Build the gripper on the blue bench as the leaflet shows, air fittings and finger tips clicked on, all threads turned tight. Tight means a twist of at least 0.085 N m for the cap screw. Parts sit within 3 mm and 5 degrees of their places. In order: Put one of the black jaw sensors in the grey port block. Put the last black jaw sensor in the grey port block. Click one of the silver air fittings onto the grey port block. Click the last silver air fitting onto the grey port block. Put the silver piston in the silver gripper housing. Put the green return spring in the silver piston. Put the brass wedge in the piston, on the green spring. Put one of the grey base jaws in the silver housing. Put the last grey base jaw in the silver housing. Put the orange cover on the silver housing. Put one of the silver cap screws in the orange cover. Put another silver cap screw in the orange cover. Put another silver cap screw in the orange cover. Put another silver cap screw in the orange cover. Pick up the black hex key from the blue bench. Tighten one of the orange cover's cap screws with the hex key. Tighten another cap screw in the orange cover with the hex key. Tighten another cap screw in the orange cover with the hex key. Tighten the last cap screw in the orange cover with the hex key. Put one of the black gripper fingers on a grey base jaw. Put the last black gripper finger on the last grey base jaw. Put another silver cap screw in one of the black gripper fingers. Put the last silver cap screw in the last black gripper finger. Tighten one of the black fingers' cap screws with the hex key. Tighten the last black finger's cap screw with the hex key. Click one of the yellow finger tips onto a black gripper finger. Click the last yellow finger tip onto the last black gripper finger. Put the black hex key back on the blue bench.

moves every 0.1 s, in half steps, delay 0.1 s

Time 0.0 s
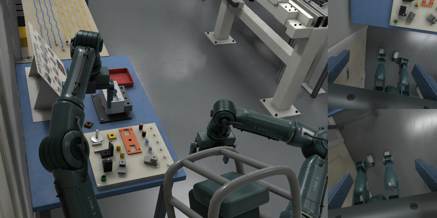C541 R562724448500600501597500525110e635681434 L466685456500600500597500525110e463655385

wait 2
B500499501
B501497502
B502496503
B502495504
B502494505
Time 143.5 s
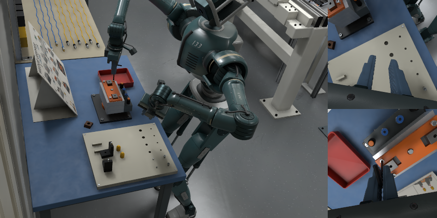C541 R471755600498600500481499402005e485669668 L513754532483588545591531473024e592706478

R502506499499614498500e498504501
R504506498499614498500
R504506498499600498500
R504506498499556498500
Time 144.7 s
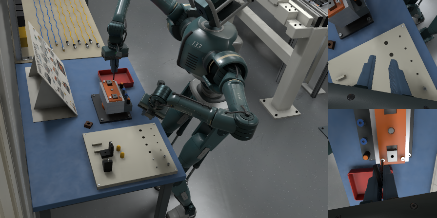C541 R471753601499600500417499444005e486669668 L513754532484588546591531473024e592706478

R499500498500388500500
R499500498501386502500e488522508
R500500500500388500500
R500500500500386500500
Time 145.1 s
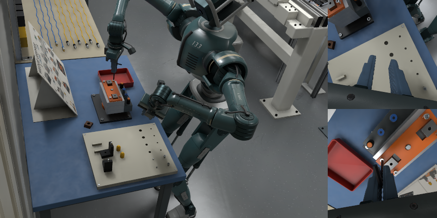C541 R471753600499600500488499401005e482675671 L513754532484588545591531473024e592706478

R499500498498386501500e490520507
R502500499498384501500
R502500499500386500500
R501502502500386500500e495516503
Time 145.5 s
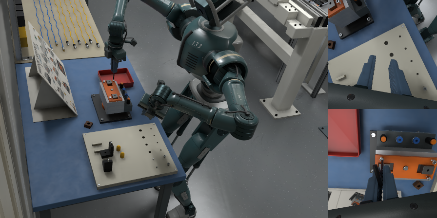C541 R471753600498600499568500427005e480679673 L513754532483588545591531473024e592706478

R498500501500386500500
R500498500500386500500
R500500500500386500500
R500502500500386500500
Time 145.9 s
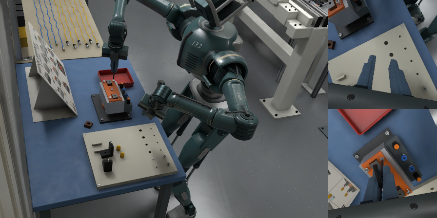C541 R472753600499600499600501505005e479684674 L513754532484588545591531473024e592706478

R503500501500386500500e496514505
R501500502498388501500
R500500500500386500500
R498500501500384500500e497512504
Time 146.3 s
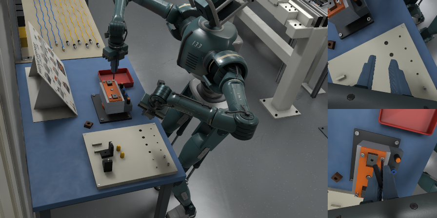C541 R472753600499600499561502579005e477688675 L513754532483588545591531473024e592706478

R500500500500384500500
R500500500501386502500
R500500500501386502500e496512502
R498500501500386500500
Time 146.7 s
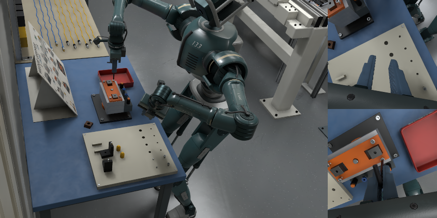C541 R472753600499600499478500598005e477691675 L513754532483588545591531473024e592706478

R498500501500394500500
R500502500500434500500
R500500500500478500500
hold
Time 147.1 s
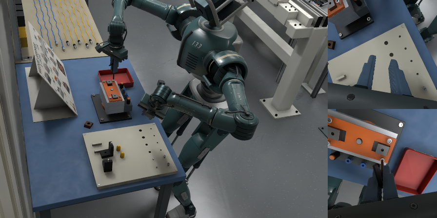C541 R472753600499600499420500560005e476694676 L513754532484588545591531473024e592706478

R500500500500500500500
hold
R500504500
R500508500e501496497
R500512500
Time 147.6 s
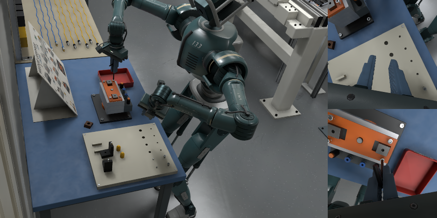C541 R472754600499600499419500558005e476694676 L513754532484588545591531473024e592706478

R502512499500508500500
R500510500500548500500
R500508500500594500500
R500504500500614500500e503488501
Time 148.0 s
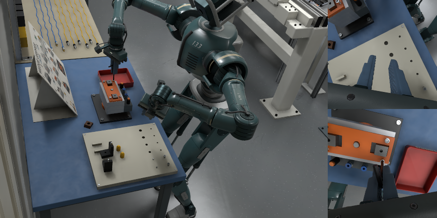C541 R472756600499600499436500577005e476694676 L514754532483588545591531473024e592706478

R500504500500618500500
R500504500500618500500
R500504500500618500500e503488496
R500504500499620498500
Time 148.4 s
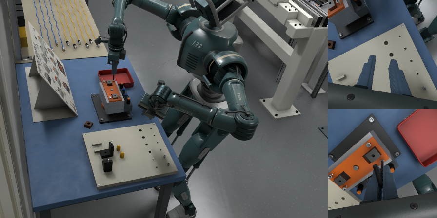C541 R472756600499600499520501598005e476691675 L513754532483588545591531473024e592706478

R500504500499618498500e504484495
R500504500500618500500
R501504497500618500500
R499504498500618500500
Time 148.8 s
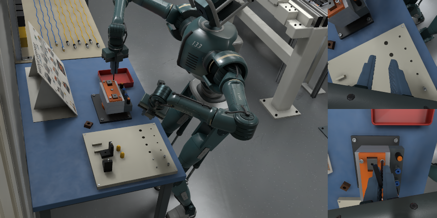C541 R472756600498600499589502546005e477688675 L514754532484588545591531473024e592706478

R500504500499618498500e505482493
R500504500499618498500
R500504500500618500500
R500504500500618500500
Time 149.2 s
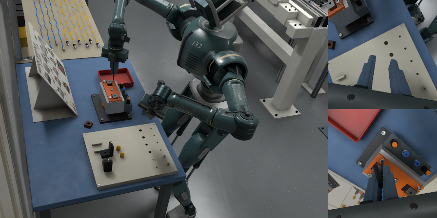C541 R471756600499600499591501460005e478684674 L513754532483588545591531473024e592706478

R499504498500620500500e507478492
R499504498499618498500
R500504500499618498500
R500504500500618500500e511476490
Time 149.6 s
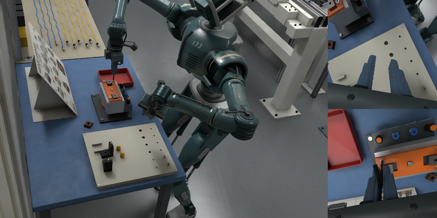C541 R471756600499600499525500403005e480680672 L514754532483588545591531473024e592706478

R502504499500618500500
R502504499500618500500
R500504500499618498500
R502504499499620498500e512474485
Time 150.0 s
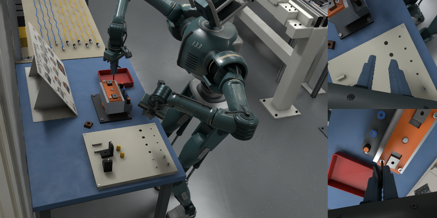C541 R471756600498600500440498420005e482675671 L513754532484588545591531473024e592706478

R502504499500610500500
R502504499500568500500
R500504500499524498500
hold
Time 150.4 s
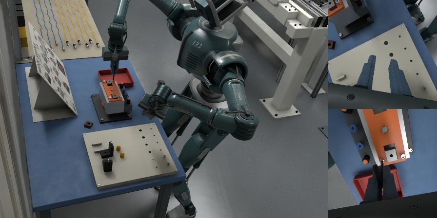C541 R471756601498600500404498471005e485670668 L514754532483588545591531473024e592706478

hold
R502494499500482500500
R502486499500458500500
R502486499500426500500
